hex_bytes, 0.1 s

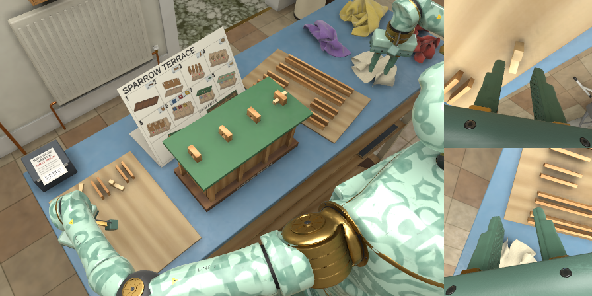R 478 741 781, -1 100 0, -98 -1 21, 34. L -379 928 323, -19 98 6, -28 0 -96, 30. Base. Camera 1005, 0 83 55, 100 0 0

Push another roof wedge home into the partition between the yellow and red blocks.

800800800800800800B0F80F800848800800800BA8800800800
